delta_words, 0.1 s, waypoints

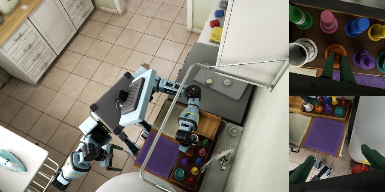R -344 1279 306, 58 82 0, 0 0 -100, 110. L 60 1495 403, 18 98 -11, -51 -1 -86, 15. Base. Camera 1596, -14 87 48, 99 16 0

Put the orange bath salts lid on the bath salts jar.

R right 0 tipaway 0 L down 8 tipaway 0 close 5 B500500500
